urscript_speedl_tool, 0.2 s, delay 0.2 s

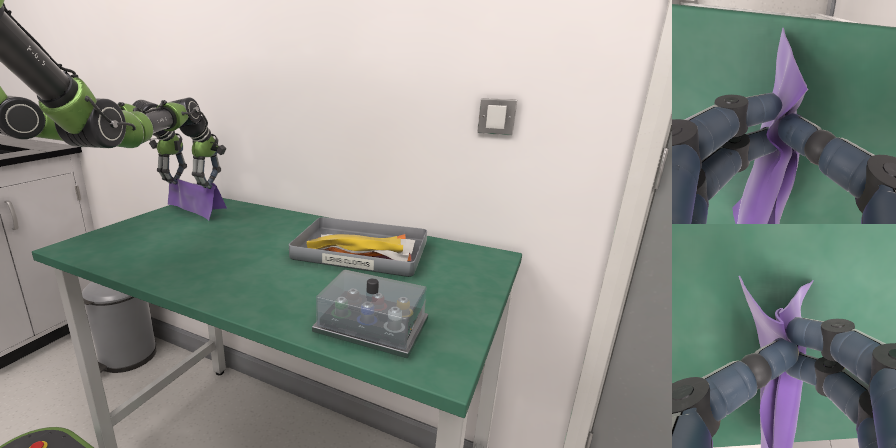R -399 353 1323, 0 100 0, -49 0 -87, 0, tips 0 -1 141, 12 10 144, -12 7 145. L -547 367 1432, 0 100 -1, 48 1 88, 0, tips 0 5 141, 12 -10 145, -12 -9 145. Base. Camera 469, 0 35 94, 100 0 0

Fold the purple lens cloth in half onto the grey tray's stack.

speedl(in_tool([0.023, 0.015, -0.080, 0.00, 0.00, 0.00]), a=5) # right
rq_move(255) # right
set_thumb([0.000, 0.000, 0.000]) # right
set_index([0.000, 0.000, 0.000]) # right
set_middle([0.000, 0.000, 0.000]) # right
speedl(in_tool([-0.019, -0.037, -0.106, -0.06, -0.01, -0.05]), a=5) # left
rq_move(254) # left
set_thumb([0.000, 0.000, 0.000]) # left
set_index([0.000, 0.000, 0.000]) # left
set_middle([0.000, 0.000, 0.000]) # left
set_base([0.000, 0.000, 0.00])
